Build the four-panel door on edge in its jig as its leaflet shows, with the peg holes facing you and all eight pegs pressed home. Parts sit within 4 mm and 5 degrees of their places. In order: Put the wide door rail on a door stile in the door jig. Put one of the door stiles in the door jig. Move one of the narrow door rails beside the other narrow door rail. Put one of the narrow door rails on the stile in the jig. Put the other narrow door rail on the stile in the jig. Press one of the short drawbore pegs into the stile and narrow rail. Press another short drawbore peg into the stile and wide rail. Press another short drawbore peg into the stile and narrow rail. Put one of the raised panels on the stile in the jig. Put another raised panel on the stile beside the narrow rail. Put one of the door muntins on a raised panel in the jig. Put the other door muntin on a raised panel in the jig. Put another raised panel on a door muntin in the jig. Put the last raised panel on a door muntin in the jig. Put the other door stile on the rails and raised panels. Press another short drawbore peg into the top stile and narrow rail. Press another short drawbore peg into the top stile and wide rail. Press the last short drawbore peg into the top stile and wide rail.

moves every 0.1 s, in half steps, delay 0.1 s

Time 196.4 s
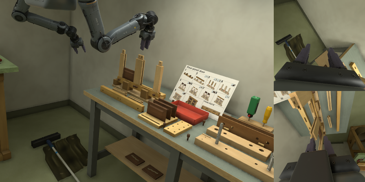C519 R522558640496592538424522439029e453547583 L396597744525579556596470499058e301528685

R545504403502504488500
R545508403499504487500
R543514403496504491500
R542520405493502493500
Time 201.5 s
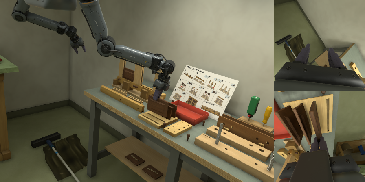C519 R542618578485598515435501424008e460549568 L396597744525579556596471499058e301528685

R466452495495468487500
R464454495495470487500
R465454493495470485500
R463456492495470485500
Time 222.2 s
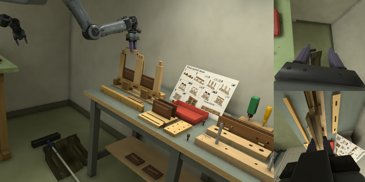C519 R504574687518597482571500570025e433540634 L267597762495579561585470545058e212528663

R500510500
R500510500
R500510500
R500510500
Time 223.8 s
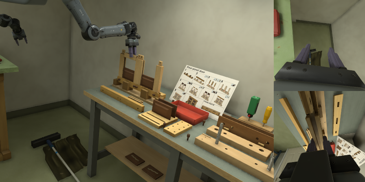C519 R504584687518597481571500570025e433540632 L267597762495579561585470545058e212528663

hold
R499500502
hold
hold
hold
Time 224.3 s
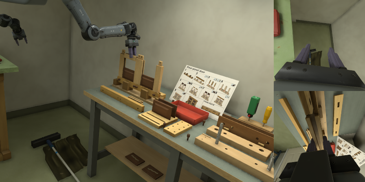C519 R504585687518597482571500570025e433540632 L267597762495579561585470545058e212528663

R500528500
R500556500
R498568499
R500562500
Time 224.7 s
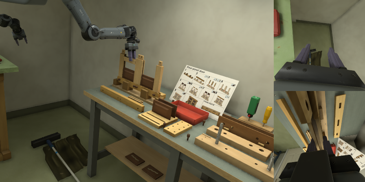C519 R504595687518597481571501570025e433541632 L267597762495579561585470545058e212528663

R500550500
R500538500
R500528500
R500522500
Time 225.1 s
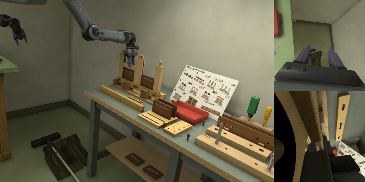C519 R504604687518597481571500570025e433540632 L267597762495579561585470545058e212528663

R499520502
R499518502
R500510500
hold
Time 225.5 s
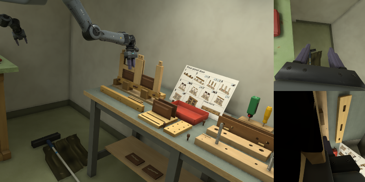C519 R504607687518597482571500570025e434540632 L267597762495579561585470544058e212528663

hold
R498504499500500500515
R499498502500500500513
R493472505
R488442511
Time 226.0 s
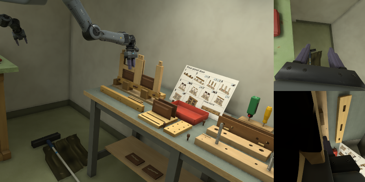C519 R504606688518597482571500570039e433540632 L267597762495579561585470545058e212528663

R489432509
R492432506502498501500
R489420507502496501500
R481408510500496503500
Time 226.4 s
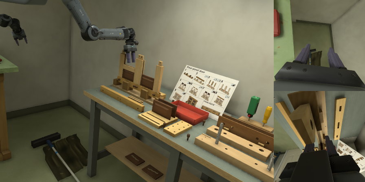C519 R502591689518597483571500571038e431541633 L267597762495579561585470545058e212528663

R469406515502496501500e488504514
R456408521503496500508e485506511
R444420526507494495500
R435430534512492489500
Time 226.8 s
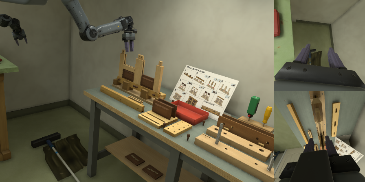C519 R494570693519597486568497573038e427543635 L267597762495579561585470545058e212528663

R424446538517490486500
R415458541521490484500
R411470543520490488500
R407482545516492493500
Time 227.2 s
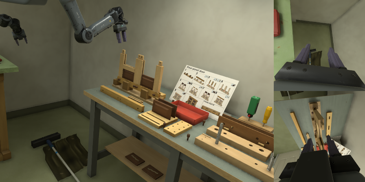C519 R477558702531595501561479576046e419548632 L267597762495579561585471545058e212528663

R404494545515492497500
R404504542512492502500
R403518541505494507500
R407532539499498510500
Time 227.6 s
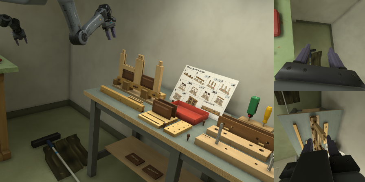C519 R456557712532594512556471577046e412550631 L267597762495579561585471545058e212528663

R412550533493498515500
R420562527486498517500
R429576522479500516500
R442584516476502516500
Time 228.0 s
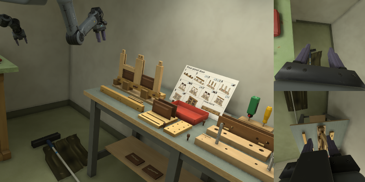C519 R437570719521598505558483580046e406550636 L267597762495579561585471545058e212528663

R453590512480500514500
R460596510485498508500
R468598510493498505500
R477598509500496503500
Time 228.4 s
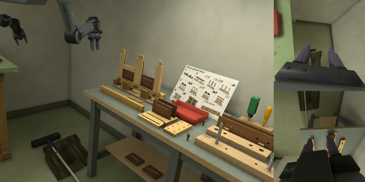C519 R426590722513599491559500581046e403550639 L267597762495579561585471545058e212528663

R484602507503496503500
R488604505503496503500
R492602506503496503500
R496596505503496503500
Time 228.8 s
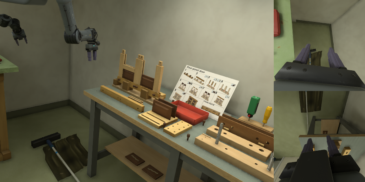C519 R423613723511599492556501583046e404549640 L267597762495579561585471545058e212528663

R497580503
R499560502503498500500
R502530501503498500500
R501508498
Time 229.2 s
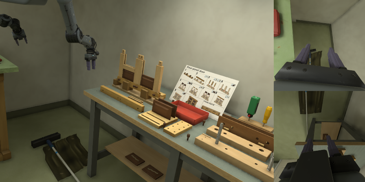C519 R422629724510599493555500584046e405548642 L267597762495579561585470545058e212528663

R500500500
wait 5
R502500501
hold
hold
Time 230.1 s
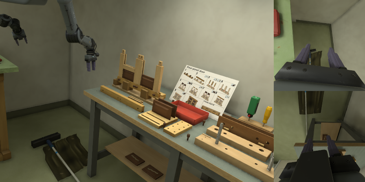C519 R422630724510599494555500584046e405548642 L267597762495579561585470545058e212528663

hold
B499496499
B495487496
B489474492
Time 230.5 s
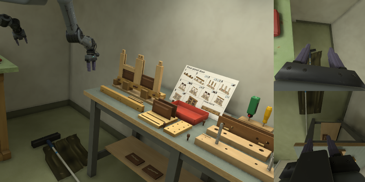C519 R424630723510599494555500583046e407548640 L269596761495579562585471544058e214528662

R504500495 B484462489
B480454486
B477448484
B477446484
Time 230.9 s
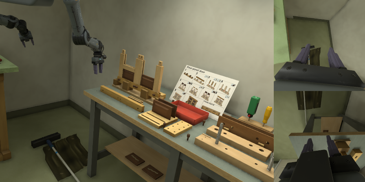C519 R445630704510599493559500581046e423548623 L292597749498579562587470541058e232528653

B478448485
B480454486
B484462489
B489474492
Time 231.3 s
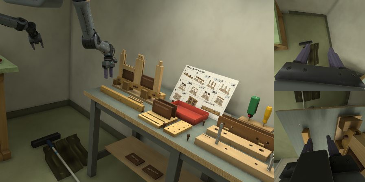C519 R466630684510599493562500578046e440548604 L315597735501579561588471537058e250528642

B494487496
B497493498
B496487496
B493474492
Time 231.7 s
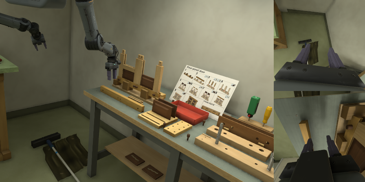C519 R470630679509599493563500578046e445548599 L320596732501579562589471536058e255528640

B488460488
B485450485
B483445483
B482444483
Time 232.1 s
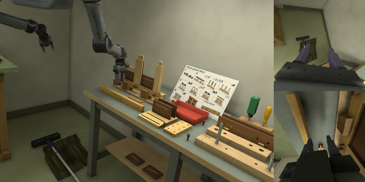C519 R491630660509599492566500575046e462548582 L343597720504579561590470532058e274528631

B483446484
B485453486
B488462488
B493477492
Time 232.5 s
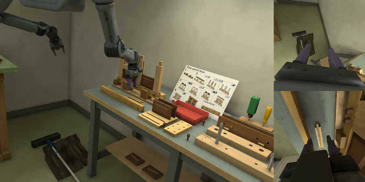C519 R512629639509599492570500572046e478548563 L366597706507579561591470528058e293528620

B498493496
hold
hold
hold
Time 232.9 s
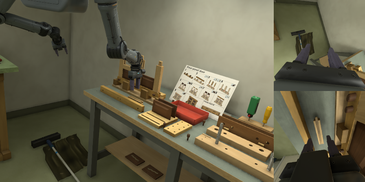C519 R512630638509599492570500571046e479548561 L368597705507579561592471527058e295528620

hold
hold
hold
R507526492
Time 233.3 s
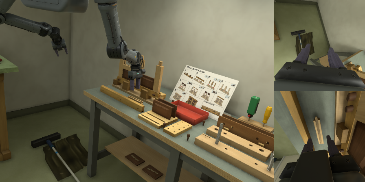C519 R513630638509599492570500571046e479548561 L368597705507579561592470527058e295528619

R512552486
R512564486500502500500
R509562491
R506554494
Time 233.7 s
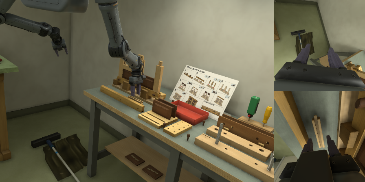C519 R515643635509599491571500571046e482546565 L368597705507579561592470527058e295528619

R503542495
R503530499
R503522499
R502512501500500500500
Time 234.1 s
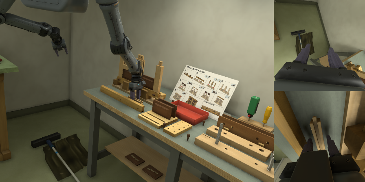C519 R516650634509599491571500571046e483544570 L368597705507579561592470527058e295528619

hold
R500500500
R501500498500500500460
R501500498500500500460
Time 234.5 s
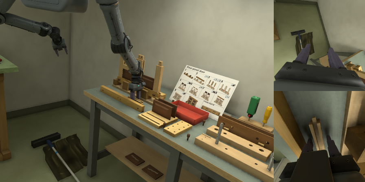C519 R516651634509599491571500571046e483543571 L368597705507579561592470527058e295528619

R500500500500500500460
hold
R500498500500500500466
hold
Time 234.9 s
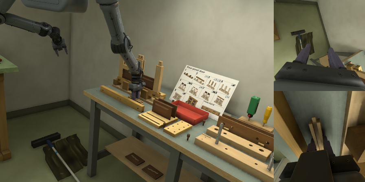C519 R516651634509599491571500571026e483543571 L368597705507579561592470527058e295528619

R500500500
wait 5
R499500502
hold
hold
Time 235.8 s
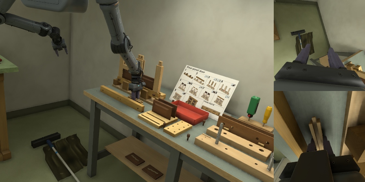C519 R516651634509599491571500571025e483543571 L368597705507579561592470527058e295528619

hold
R499492502
R499480502
R498456499
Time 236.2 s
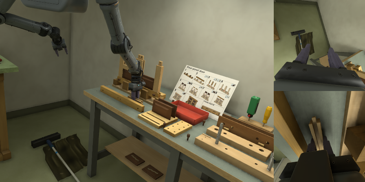C519 R516649635509599492571500571025e483544569 L368597705507579561592470527058e295528619

R496432495499500497500
R495410493
R491398491499500497500
R493394492
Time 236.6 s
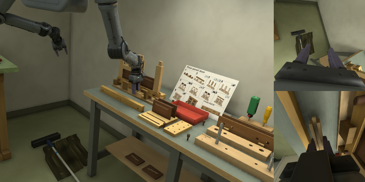C519 R514630633511599492571498571025e480550556 L368597705507579561592470527058e295528619

R493394496498500499500
R502394505
R512394516
R523398524
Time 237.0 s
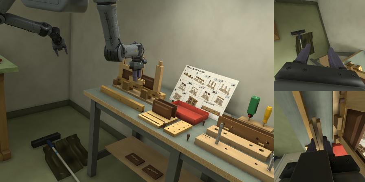C519 R515606634511599491570498571025e477551554 L368597705507579561592470527058e295528619

R531402535497502501500
R539408542
R545412547
R546418548502500501500
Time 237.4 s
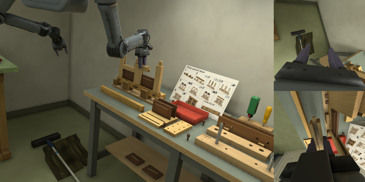C519 R523585643511599490571499570025e481546567 L368597705507579561592470527058e295528619

R545424550501500503500
R542438544
R536454538502502501500
R527480526
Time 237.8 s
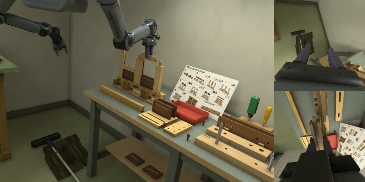C519 R532572652509599491572500570025e488537579 L368597705507579561592470527058e295528619

R519500520
R510506510
hold
hold
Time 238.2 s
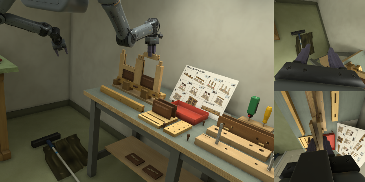C519 R535572655509599491572499570025e490535581 L368597705507579561592470527058e295528619

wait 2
R500502500
R500506500501500503500
R500510500
R502510501
R500512500
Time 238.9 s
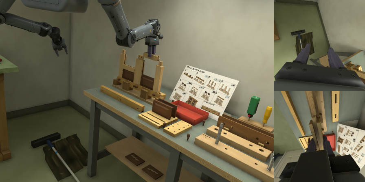C519 R535573655508599492572500570025e490535581 L368597705507579561592470527058e295528619

R500510500
R500510500
R500512500
R500512500
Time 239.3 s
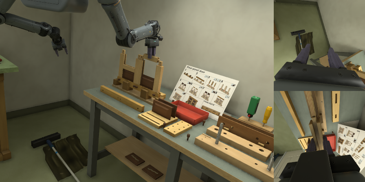C519 R535576655508599492572500570025e490535581 L368597705507579561592470527058e295528619

R500510500
R500510500
R500510500
R499510502
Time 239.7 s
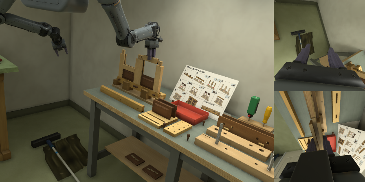C519 R535579655508599491572500570025e490535580 L368597705507579561592470527058e295528619

R499510502
R500510500
R498514499
R500512500
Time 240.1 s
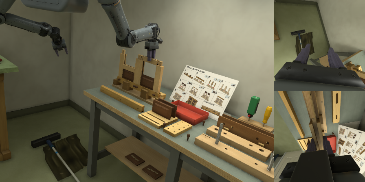C519 R535581655508599492572500570025e490536580 L368597705507579561592470527058e295528619

R502510501
R499510502
R499510502
R500512500
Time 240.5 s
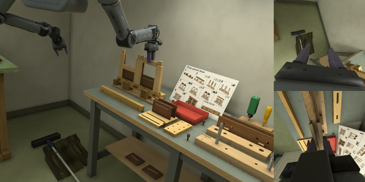C519 R535583655508599492572500570025e490536580 L368597705507579561592470527058e295528619

R500508500
hold
hold
R500528500
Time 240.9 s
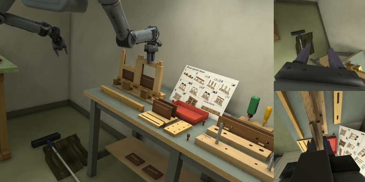C519 R535585655508599492572500570025e490536580 L368597705507579561592470527058e295528619

R500556500
R498566499
R500562500
R499550502
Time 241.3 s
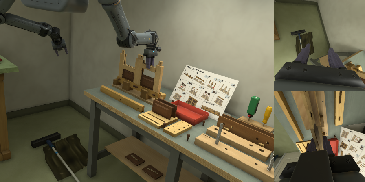C519 R535597655508599491572500570025e491536579 L368597705507579561592470527058e295528619

R499538502
R499528502
R500524500
R499522502
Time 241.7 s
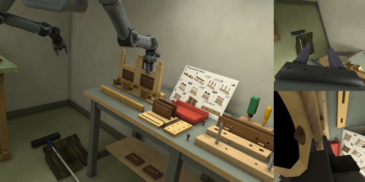C519 R535605655508599492572500570025e492535580 L368597705507579561592470527058e295528619

R499518502
R499510502
hold
hold
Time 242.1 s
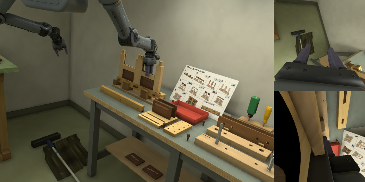C519 R536607655508599491572500570025e492534581 L368597705507579561592470527058e295528619

R498502499500500500514
R499494502500500500513
R497468505
R493440505502500501500
R483438489504498505500
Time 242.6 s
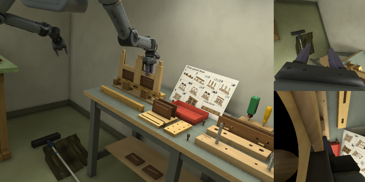C519 R535603656509599491572500570032e491535580 L368597705507579561592470527058e295528619

R477454460504498509493
R476484427504498509500
R481510407506498510500
R492524395506498510500
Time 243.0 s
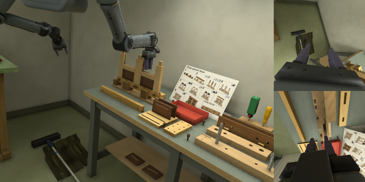C519 R530595645503600496570501571032e481545568 L368597705507579561592470527058e295528619

R508528395505498507500
R518530398503500506500
R519532399503500504500
R525532402504500502500
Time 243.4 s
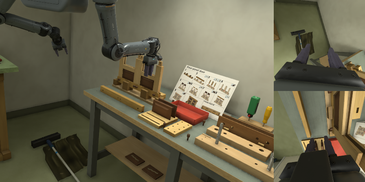C519 R532601622497600500570502572032e471551556 L368597705507579561592470527058e295528619

R533532404
R542534407500502500500
R549536411
R559538418499502497500
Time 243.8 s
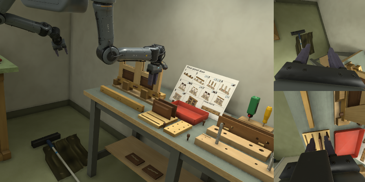C519 R540609601497600502570501571032e469553548 L368597705507579561592470527058e295528619

R566538427
R562534441497502496500
R552526456497502496500e529496480
R529514477497502496500
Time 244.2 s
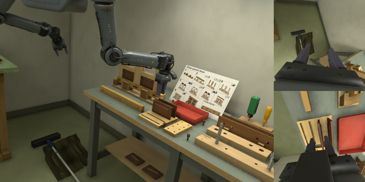C519 R553617586499600501571500570032e476553543 L368597705507579561592470527058e295528619

R508504493
hold
R500500500
R500506500
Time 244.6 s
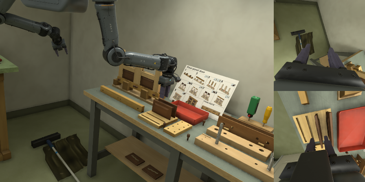C519 R555618584500600500572500570032e477552542 L368597705507579561592470527058e295528619

R500528500
R500552500
R501564498
R501564498
